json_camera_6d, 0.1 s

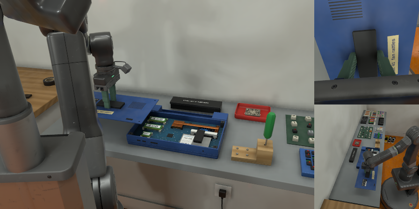R -175 -9 1110, 5 88 47, -33 46 -82, 39. Base. Camera 1438, -5 -88 -47
{"arm": {"position": [-0.175, -0.009, 1.110], "rotation": [0.942, 0.117, -0.316, -0.333, 0.460, -0.823], "gripper": 0.039}, "base": [0.000, 0.000, 0.000]}

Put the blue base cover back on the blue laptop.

{"arm": {"position": [-0.124, -0.002, 1.092], "rotation": [0.941, 0.111, -0.320, -0.334, 0.462, -0.822], "gripper": 0.029}, "base": [0.000, 0.000, 0.000]}
